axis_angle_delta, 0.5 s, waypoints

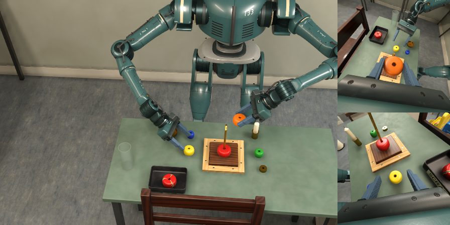R 492 -174 74, 18 71 -68, 97 -24 0, 71. L 499 45 237, 8 -73 -68, -99 -11 -1, 49. Base. Camera 1668 -62 1464, -69 -10 -72, -11 99 -3

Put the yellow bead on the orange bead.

right position: 0.1 -0.1 -1.1; rotation: -0.15 -0.01 -0.99 0.1
left position: 0.0 0.0 0.0; gripper: 3.9
base: 0.0 0.0 0.0
